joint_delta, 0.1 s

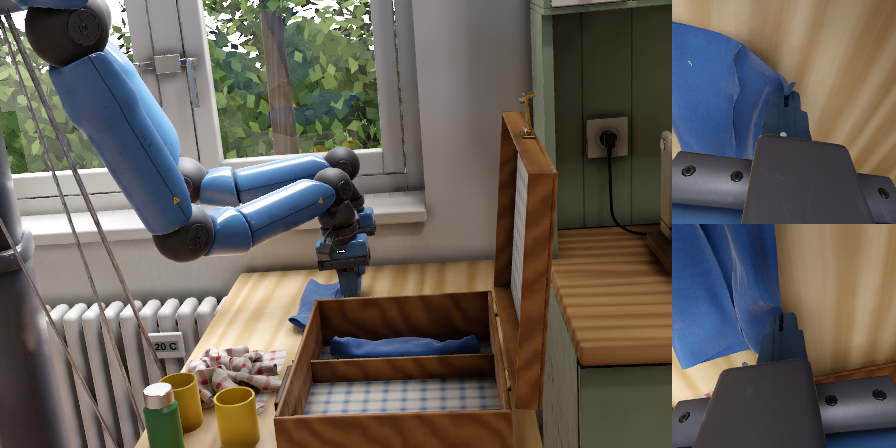R joints -28 15 81 -3 -93 -42, 496 -11 49, 7 -2 -100, 94 -34 7, 2. L joints -7 17 78 1 -92 78, 555 151 51, 7 -2 -100, 94 -34 7, 2. Torso joints 770. Base. Camera 158 -1517 659, 20 94 -28, 97 -24 -10

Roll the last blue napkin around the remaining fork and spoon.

R485486537485483512498 L504474554503487497501 B500500500
